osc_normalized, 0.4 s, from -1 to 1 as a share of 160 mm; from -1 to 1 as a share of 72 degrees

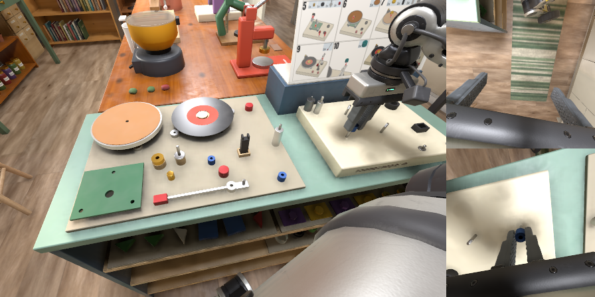R 249 -493 82, 0 0 -100, 35 94 0, 16. L 290 350 209, -1 0 -100, -87 50 0, 110. Base. Head -32 48. Camera 107 -42 396, 57 -35 -74, -53 -85 0

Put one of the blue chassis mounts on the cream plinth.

[0.002, 0.002, -0.149, 0.000, 0.000, 0.000, 0.43, 0.000, 0.000, 0.000, 0.000, 0.000, 0.000, -1.00, 0.000, 0.000, 0.000, 0.000, 0.000]
